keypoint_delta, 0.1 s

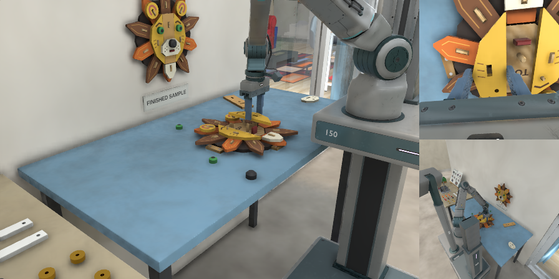R 149 416 1197, 0 100 1, -65 1 -76, 56. Base. Camera 1302, 0 39 92, 100 1 0

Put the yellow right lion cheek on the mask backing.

R501506498492501490505499505 B500500500
